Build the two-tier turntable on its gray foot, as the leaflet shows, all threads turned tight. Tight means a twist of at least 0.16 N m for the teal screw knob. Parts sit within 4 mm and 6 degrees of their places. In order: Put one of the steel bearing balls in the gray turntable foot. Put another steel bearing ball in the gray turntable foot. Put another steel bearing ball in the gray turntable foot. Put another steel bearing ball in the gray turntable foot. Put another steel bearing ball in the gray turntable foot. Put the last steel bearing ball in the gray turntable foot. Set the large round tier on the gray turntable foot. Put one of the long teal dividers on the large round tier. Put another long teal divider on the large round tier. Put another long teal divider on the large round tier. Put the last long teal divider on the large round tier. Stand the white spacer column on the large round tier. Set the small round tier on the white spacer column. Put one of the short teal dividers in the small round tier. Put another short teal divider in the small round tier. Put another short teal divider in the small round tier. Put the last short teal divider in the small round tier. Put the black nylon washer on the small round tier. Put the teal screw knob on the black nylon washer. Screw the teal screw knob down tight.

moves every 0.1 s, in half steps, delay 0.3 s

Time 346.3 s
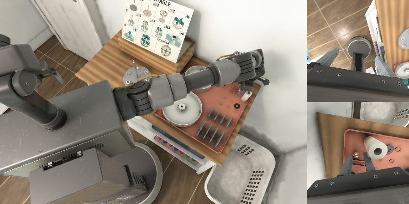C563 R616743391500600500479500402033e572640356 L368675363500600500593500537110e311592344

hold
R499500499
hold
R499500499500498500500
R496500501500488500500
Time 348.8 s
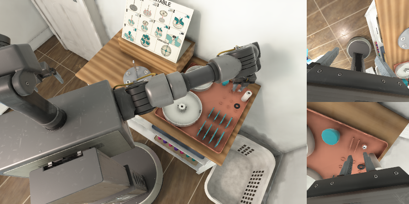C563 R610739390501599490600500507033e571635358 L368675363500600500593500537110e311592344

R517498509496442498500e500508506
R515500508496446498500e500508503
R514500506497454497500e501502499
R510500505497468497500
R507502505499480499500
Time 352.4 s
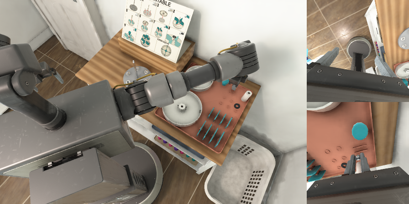C563 R604737393513599491559499581016e571631358 L368675363500600500593500537110e311592344

R391488511503484506500e502494487
R391490511503486506500
R392492512501486507500
R393494511500484506500
R393496511501484504500
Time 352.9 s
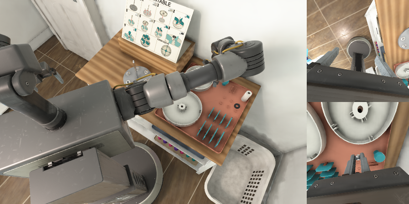C563 R575733396510599496547499588016e571624353 L368675363500600500593500536110e311592344

R391498511503484506500
R391498511503484506500
R392498509501484504500
R389498509500486506500
R389498509498486504500
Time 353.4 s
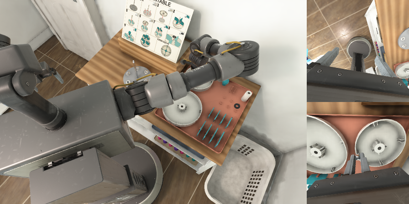C563 R542731399505600499532499595016e570631359 L368675363500600500593500537110e311592344

R396496508500486503500
R423496505500488503500e472544550 Le500500500
R453498502e480512537
R467496503501496501500e483500529
R469496501501494501500e485496528
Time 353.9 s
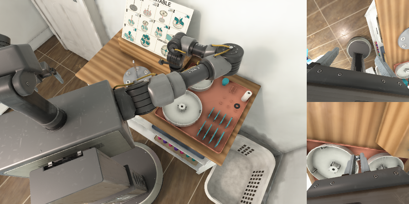C563 R516730401502600500521500598016e565646371 L368675363500600500593500537110e311592344

R469496501e482500527
R467498503499496501500e480502529
R455496501499494501500e470500541
R428490504501490501500e449494566
R402486505501486501500e431488585
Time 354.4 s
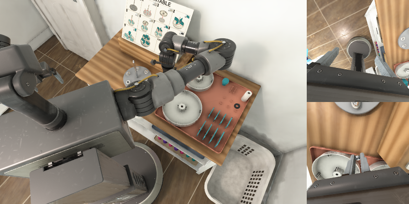C563 R507730402501600500516500599016e560647379 L368675363500600500593500536110e311592344

R392482506499484501500e411480592
R391478505499484501500e401464590
R394478505500486500500e394448583
R398478507500486500500e388444570
R396478508500484500500e384432560
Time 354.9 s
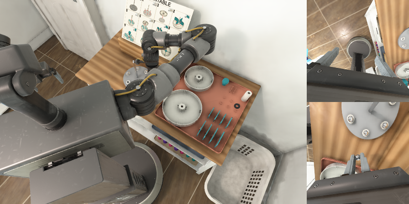C563 R484726403500600500504500600016e544645397 L368675363500600500593500537110e311592344

R399484511500484500500e379434545
R407496517500486500500e398460534
R424516523500486500500e420496525
R445542529499488501500e440526517
R463560528500492503500
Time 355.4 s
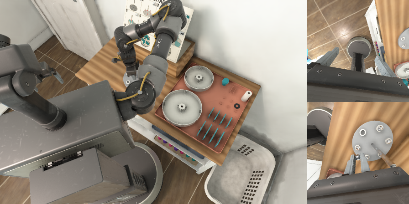C563 R456722405501600500490500600016e512629415 L368675363500600500593500536110e311592344

R481560520501494501500
R492548510e494544505
R499534501e501538501
R500520500e500522500
R501512499
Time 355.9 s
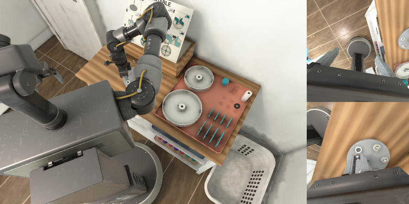C563 R444735412501600500482501598016e496637420 L368675363500600500593500537110e311592344

R501504501
hold
R500500500
hold
hold
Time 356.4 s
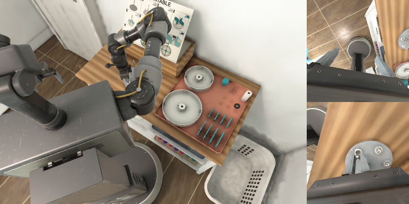C563 R444738412500600500482500598016e497640420 L368675363500600500593500537110e311592344

R500514500
R501530501
R501530501
R500522500
R500514500
R500510500
hold
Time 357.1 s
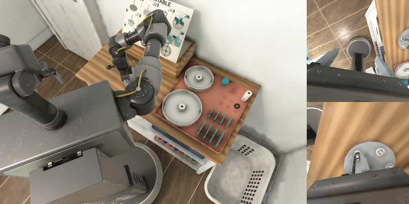C563 R444743412501600500482500598016e496644420 L368675363500600500593500537110e311592344

hold
hold
R500502500499500501517
hold
hold
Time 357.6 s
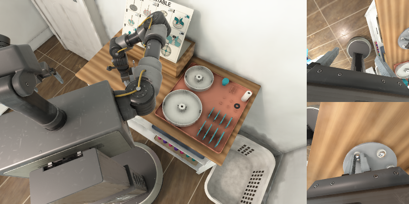C563 R444745412500600500482500598016e496645420 L368675363500600500593500536110e311592344

hold
R500488500
R500470497
R502460485503504500500
R509462465501508499500
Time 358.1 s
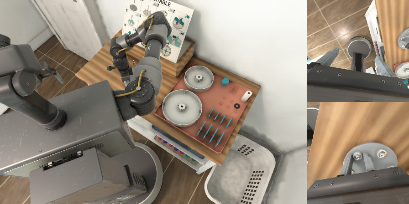C563 R445745412500600499482501598033e496645420 L368675363500600500593500536110e311592344

R521474451500512500500
R539490445500518500500
R563500453500524500500e550500490
R586504470497526500500e580496475
R600504488497526500500e606500465
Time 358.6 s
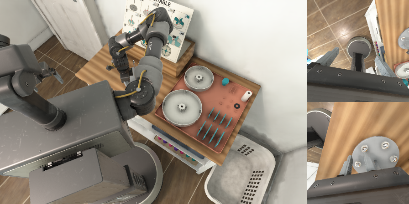C563 R448737404500600501489499599033e499640420 L368675363500600500593500537110e311592344

R608502499500526500500
R612502504500526500500
R610500505500524500500
R607498502500524500500
R608496499499524499500
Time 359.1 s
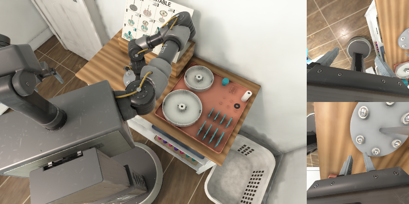C563 R473737399500600500514500599033e523641412 L368675363500600500593500536110e311592344

R608494494500524497500
R607492489501524499500
R607490484500526500500
R609488477500526500500
R605486472501524499500
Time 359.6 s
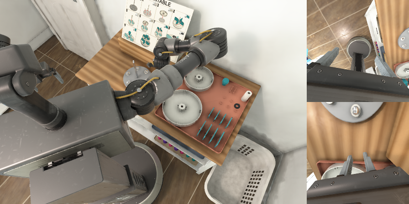C563 R503736399500600500536500593033e554642388 L368675363500600500593500537110e311592344

R602486466499524499500
R599490463499524499500e535496395
R594496463499522499500e525476409
R576504471500518497500e514474433
R550518481501514499500
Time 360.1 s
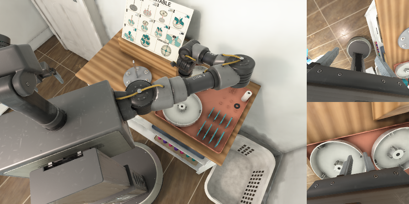C563 R532733392499600500557501582033e572645356 L368675363500600500593500536110e311592344

R529526490
R512526495
R501518499
R499510501
R499504501
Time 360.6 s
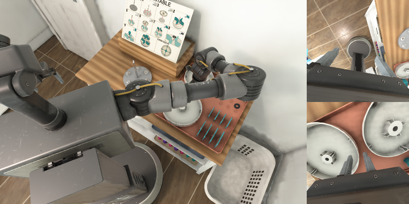C563 R547738386500600500567500574033e575641340 L368675363500600500593500537110e311592344

hold
R500500500
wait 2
R499518499500502500500
R499534499
R499534499499502499500
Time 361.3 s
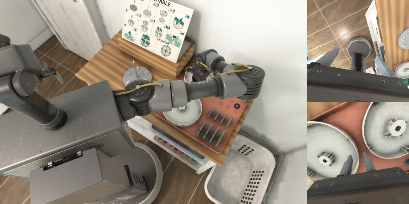C563 R547739386500600500567500575033e575641341 L368675363500600500593500536110e311592344

R500526500
R500518500
R499510499
R499504499
hold
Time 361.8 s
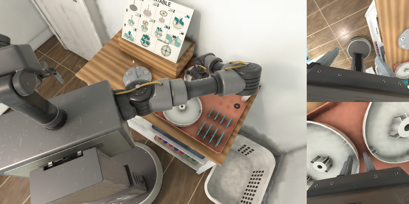C563 R547747386501600499568500574033e575642345 L368675363500600500593500536110e311592344

R500500500
hold
R500500500500500500468
hold
hold
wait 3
